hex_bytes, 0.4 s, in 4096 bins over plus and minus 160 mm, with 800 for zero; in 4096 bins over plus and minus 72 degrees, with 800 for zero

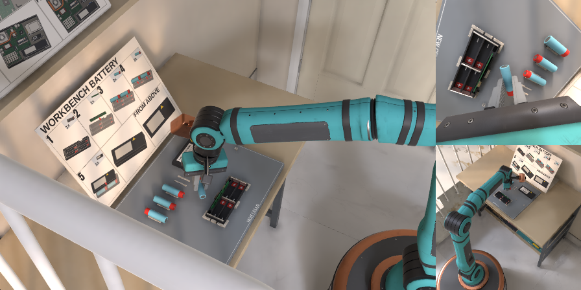R -50 1060 761, -14 99 -3, -96 -14 -26, 17. Camera 1940, 0 76 65, 100 0 0

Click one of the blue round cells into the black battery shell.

9E865D7D7778754B5BFFF
